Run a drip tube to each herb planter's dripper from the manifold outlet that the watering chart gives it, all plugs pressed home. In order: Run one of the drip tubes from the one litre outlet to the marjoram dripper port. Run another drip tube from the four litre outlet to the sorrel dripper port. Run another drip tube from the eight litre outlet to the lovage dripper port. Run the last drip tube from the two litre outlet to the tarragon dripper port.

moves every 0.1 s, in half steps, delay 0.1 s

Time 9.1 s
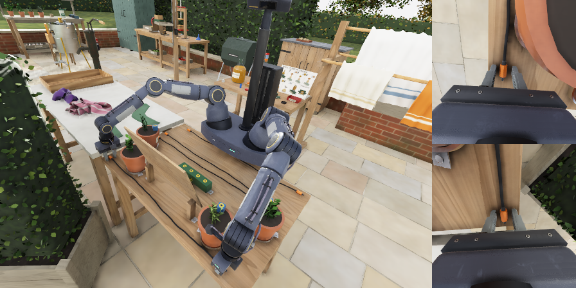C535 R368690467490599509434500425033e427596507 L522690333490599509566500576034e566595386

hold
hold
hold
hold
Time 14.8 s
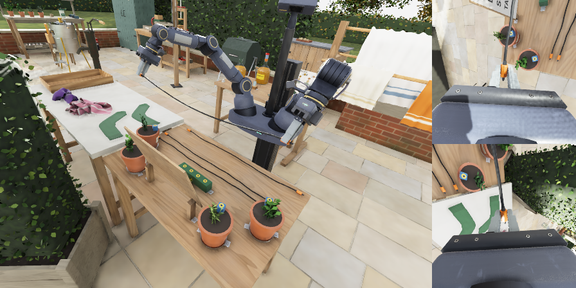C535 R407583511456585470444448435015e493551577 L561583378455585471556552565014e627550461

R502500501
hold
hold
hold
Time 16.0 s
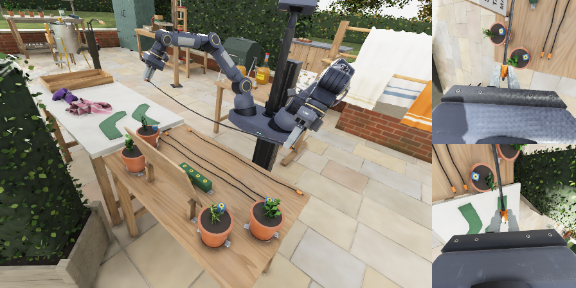C535 R416595518461589476441456432015e497546584 L569595384461589476559544568014e634546465

R567584556516500486500 L566586552516500486500
R565584555516500485500 L564584551516500486500
R565588555516500485500 L566586554516500485500
R563584555516500486500 L564584553516500486500
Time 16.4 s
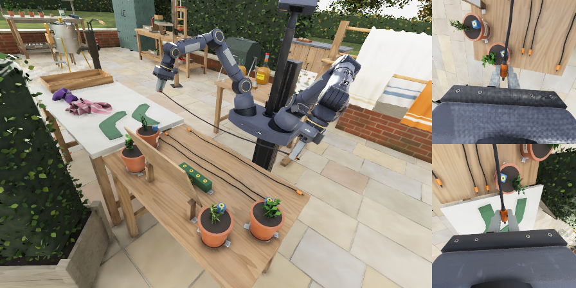C535 R429613529470594486438470428015e502542591 L583613395470594487562530572014e640544469

R562586552516500486500 L563586550516502486500
R555588548515500488500 L556588546515502488500
R544596537513500488500 L544594537513500488500
R532600529510500489500 L532600529510500489500
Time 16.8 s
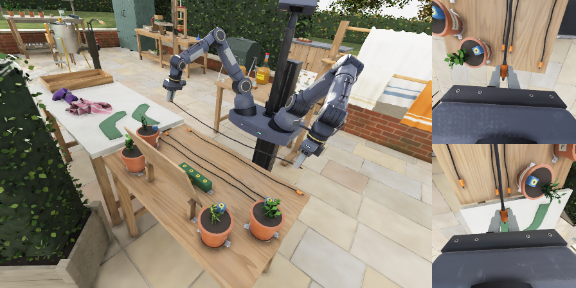C535 R441632538478598496435483426015e502542592 L594632404478598497565517574014e643545469

R522608521510500491500 L520608520510500491500
R514610514508500495500 L514610514509500493500
R511610510508500495500 L511610510506500494500
R510612512508500495500 L510612512506500494500
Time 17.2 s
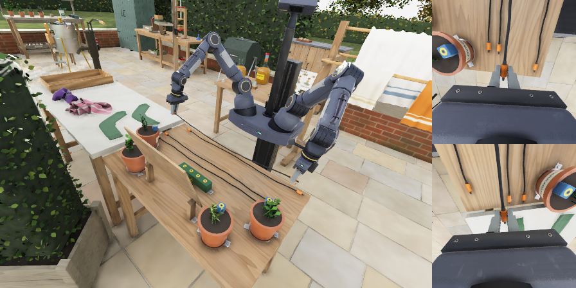C535 R444655541484599503435492425015e494549586 L597655407484599503566508575014e641552460

R510612514506500494500 L510612512506500494500
R509604512506500494500e453560470 L509606510506500494500
R507596509506502496500e457560472 L509596510504500495500
R506582506503500497500 L505580508503500497500
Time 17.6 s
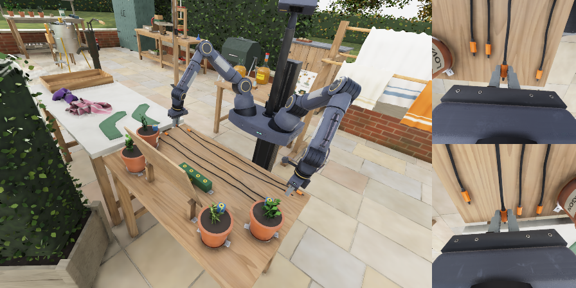C535 R446678543489599508434499425015e484561580 L599678409488599508566502575014e638564450

R504560506 L505560504
R502544505500500500500 L503546503501500498500
R502526501 L502526501
R500514500500500500514 L499514502500500500514
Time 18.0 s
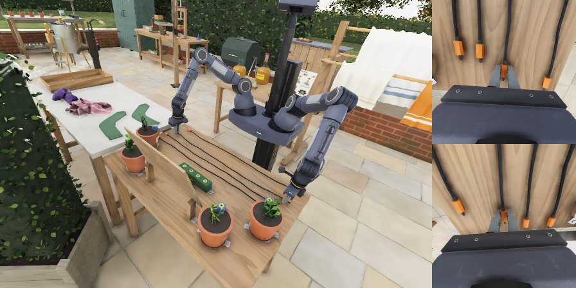C535 R446688544489599509434500425015e480566577 L600688410490599509566500575014e636570446

R502506501
hold
hold
R499498502
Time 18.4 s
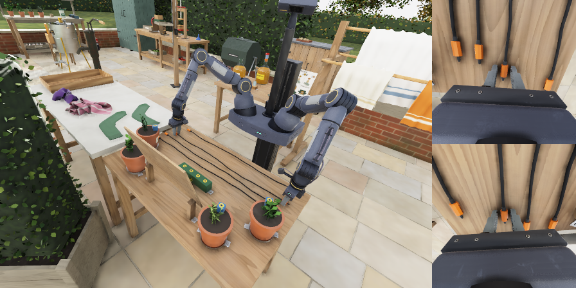C535 R446689544489599509434500425029e480568576 L600689409489599509566500575028e636571446

hold
L502498501498500499500
R502496501503500503500 L502496501495500496500
R502494501506500506500 L499494502493500491500
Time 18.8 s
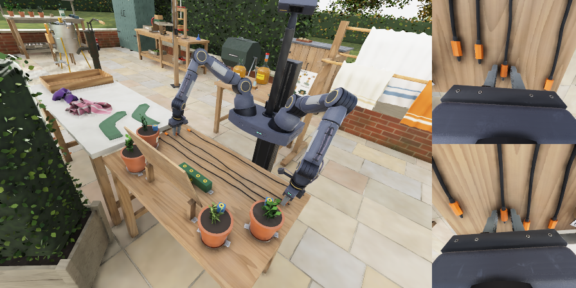C535 R446689544489599510434500425029e480568576 L600689409490599508566500575028e635571446

R502490501510500512500 L499492502487500483500
R502486501514500516500 L502488501479500475500
R503484499517500519500 L502484501476500472500
R502482501518500521512 L499484502474500472512
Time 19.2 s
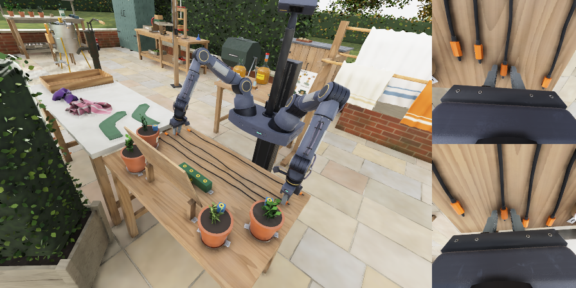C535 R446687544479596519434500425029e484565567 L600687409506600495566500575028e623565449

R505484498518500521500 L499486504474500472500
R508486496518500521500 L495486507475500470500
R508486496518500521500 L493486508475500470500
R508486496518500521500 L493484508473500469500
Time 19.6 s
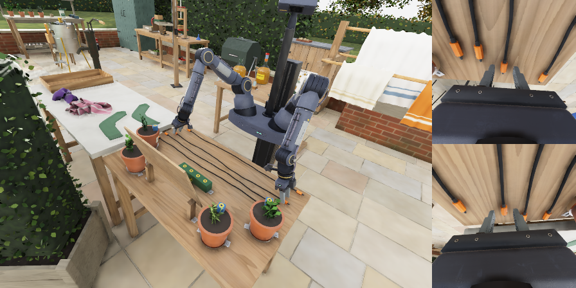C535 R447684543465588531434500425041e490563555 L599684410526594477566500575040e602561457

R508484495518500521500 L492484510473500469500
R508484495518500519500 L492482510475500470500
R508482495518500519500 L493480508474500472500
R508482495517500519500 L493482508476500472500
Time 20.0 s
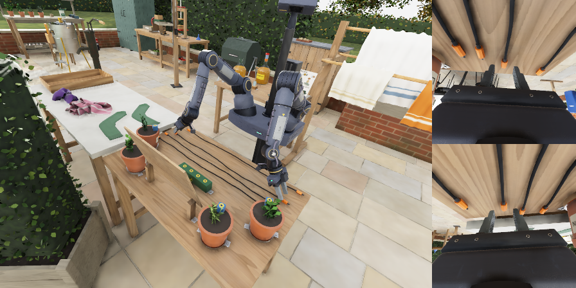C535 R449681541453578541434500425041e495564545 L597681412544580461566500575040e580563469

R508486495514500516500 L495484509482500479500
R504490499509500510500 L496488505488498487500
R504498501 L501498503494498494500
R504504501 L501506503
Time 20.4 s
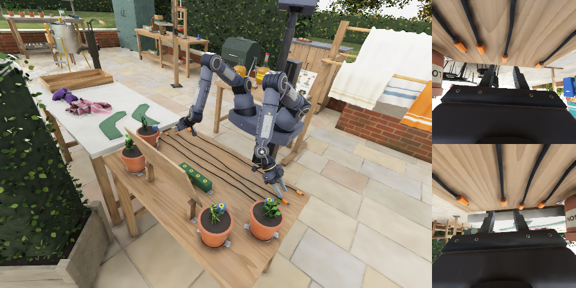C535 R450679541447571546434500425041e498565539 L596679413553571453566500575040e571567475

R502506501 L502506501
hold
hold
L501500503
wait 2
R496504505500500500492 L505504498500502500492
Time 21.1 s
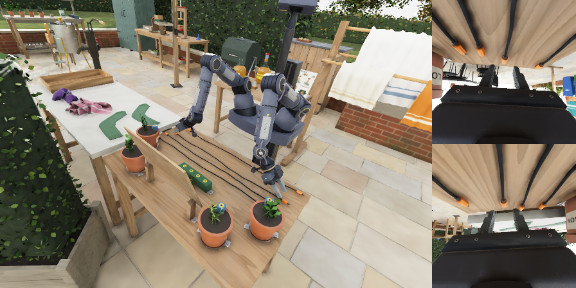C535 R450680541447571546434500425041e498566539 L596680413553571453566500575040e571568475

R490510509500502500500 L512510491
R484520515 L520520486500504500500
R481528517499504502500 L525528484500504500500
R486530516 L519530488
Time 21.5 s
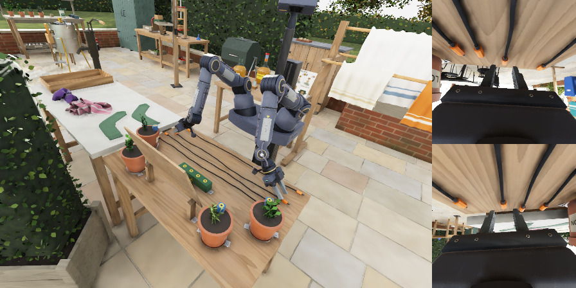C535 R447683543447571547433500425033e496570538 L598683410552571453567500574032e570572472

R490528509 L512528491500502500500
R496520505 L505520498
R501512503 L504512501
R502504501
